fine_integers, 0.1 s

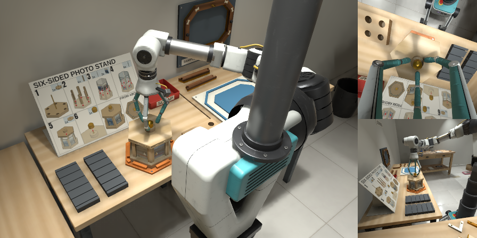R 538 -170 159, 0 0 -100, 27 96 0, 45, tips 0 -29 199, 25 14 199, -25 15 199. Camera -220 324 937, 59 -49 -64, -62 -78 3
53828,-17034,15904,-4220,-31114,-55,4463,0,-2888,19879,2499,1420,19903,-2451,1458,19927

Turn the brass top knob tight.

53786,-17008,17375,-4218,-31113,-56,4961,0,-3288,19879,2799,1620,19903,-2851,1658,19927
